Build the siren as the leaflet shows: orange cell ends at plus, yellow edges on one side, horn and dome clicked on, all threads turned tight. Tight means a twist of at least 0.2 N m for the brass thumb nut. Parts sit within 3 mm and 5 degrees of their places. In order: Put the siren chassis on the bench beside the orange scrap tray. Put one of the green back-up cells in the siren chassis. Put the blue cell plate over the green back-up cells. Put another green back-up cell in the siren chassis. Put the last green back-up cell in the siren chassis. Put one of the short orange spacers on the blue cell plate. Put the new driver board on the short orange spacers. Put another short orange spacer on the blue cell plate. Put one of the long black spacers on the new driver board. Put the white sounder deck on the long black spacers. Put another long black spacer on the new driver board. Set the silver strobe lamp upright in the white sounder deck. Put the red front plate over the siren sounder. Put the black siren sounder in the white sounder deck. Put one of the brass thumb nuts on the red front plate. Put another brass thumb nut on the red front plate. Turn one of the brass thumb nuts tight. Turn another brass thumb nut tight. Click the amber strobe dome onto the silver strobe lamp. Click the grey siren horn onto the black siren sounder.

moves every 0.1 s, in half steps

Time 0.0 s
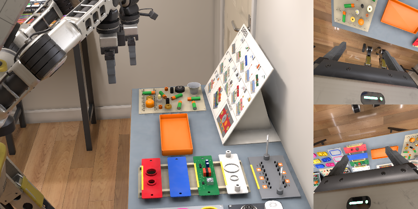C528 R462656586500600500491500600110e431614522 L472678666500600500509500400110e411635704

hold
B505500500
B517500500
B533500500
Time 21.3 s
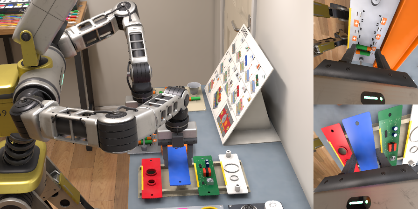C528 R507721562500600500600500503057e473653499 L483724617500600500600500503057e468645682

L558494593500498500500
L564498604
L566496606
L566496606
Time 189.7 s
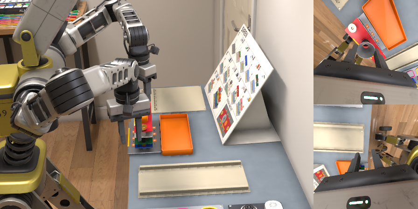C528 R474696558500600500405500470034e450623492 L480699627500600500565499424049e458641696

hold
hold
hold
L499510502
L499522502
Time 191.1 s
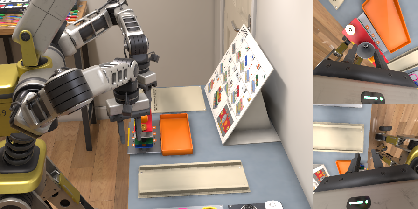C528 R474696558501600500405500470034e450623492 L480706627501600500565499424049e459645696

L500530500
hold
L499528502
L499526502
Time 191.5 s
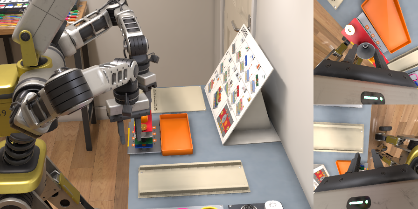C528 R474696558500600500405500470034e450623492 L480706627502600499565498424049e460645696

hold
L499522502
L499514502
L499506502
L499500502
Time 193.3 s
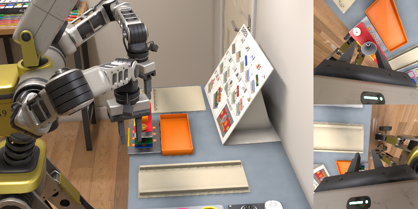C528 R474696558500600500405500470034e450623492 L479697634500600500566500425062e454642702

L473482617e405518583
L474482613e404526573
L474482608e406528559
L479484595
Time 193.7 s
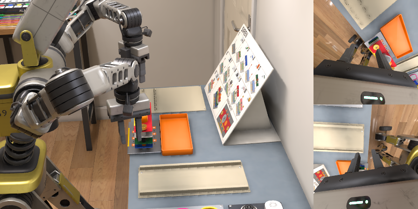C528 R474696558500600500405500470034e450623492 L473693658500600499566499425062e433647718

L484488569
L492492543
L496496524
L498500513
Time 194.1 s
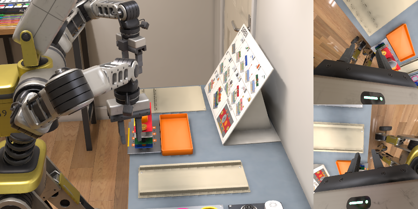C528 R474696558500600500405500470034e450623492 L471691669500600499566500425062e425650722

hold
hold
L500500500
hold
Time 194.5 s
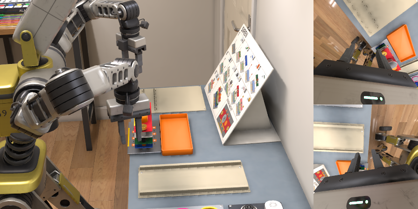C528 R474696558500600500405500470034e450623492 L471691670500600500566500425062e424651722

hold
hold
hold
hold
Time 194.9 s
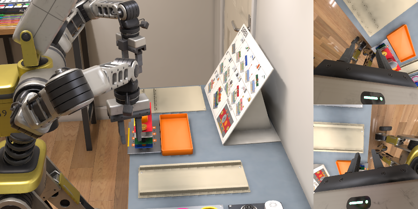C528 R474696558500600500405500470034e450623492 L471691670500600500566500425062e424651722

done
